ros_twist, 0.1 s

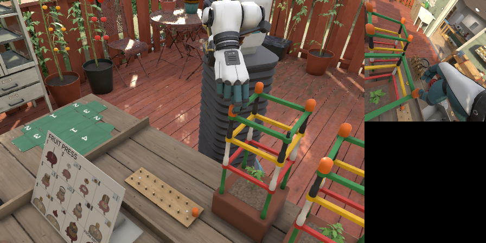R 651 -394 491, 6 3 -100, 97 -22 5, 27, tips 16 29 122, 24 71 125, 7 71 125, -10 40 66, -22 39 60. Base. Camera 1168 -711 869, -76 25 -59, 31 95 0

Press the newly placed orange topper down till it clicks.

twist: {linear: {x: 0.003, y: 0.000, z: -0.002}, angular: {x: 0.00, y: 0.00, z: 0.00}}
gripper: {position: 0.036}
thumb: {thumb_x: -0.005, thumb_y: -0.011, thumb_z: 0.003}
index: {index_x: 0.000, index_y: 0.000, index_z: 0.000}
middle: {middle_x: 0.000, middle_y: 0.000, middle_z: 0.000}
ring: {ring_x: 0.000, ring_y: 0.000, ring_z: 0.000}
little: {little_x: 0.000, little_y: 0.000, little_z: 0.000}
cmd_vel: {linear: {x: 0.000, y: 0.000}, angular: {z: 0.00}}
